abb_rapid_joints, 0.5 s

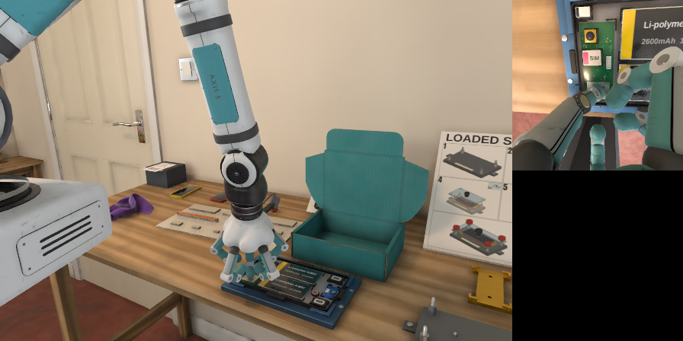R joints 36 38 128 54 12 71, 417 -207 34, 19 7 -98, -92 -34 -20, 21, tips 0 1 146, 25 -8 108, 16 22 108, -16 22 108, -25 -8 108. Torso joints 743. Base. Camera -210 -449 442, 91 32 -27, 32 -95 -4
MoveAbsJ [36.1,38.0,128.2,54.1,12.2,70.7], vmax, fine, tool0;
g_MoveTo 20.8;
Set_thumb [0.0,1.0,146.1];
Set_index [25.5,-8.1,108.2];
Set_middle [16.0,21.7,108.1];
Set_ring [-15.8,22.1,108.4];
Set_little [-25.2,-8.5,107.8];
Set_torso [742.6];
Set_base [0.0,0.0,0.0];

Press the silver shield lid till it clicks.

MoveAbsJ [36.1,39.7,127.7,57.8,11.6,67.0], vmax, fine, tool0;
g_MoveTo 21.3;
Set_thumb [0.0,-2.0,147.8];
Set_index [25.9,-8.8,107.7];
Set_middle [16.4,22.1,108.0];
Set_ring [-15.9,22.2,108.3];
Set_little [-25.3,-8.6,107.8];
Set_torso [741.4];
Set_base [0.0,-0.2,0.0];
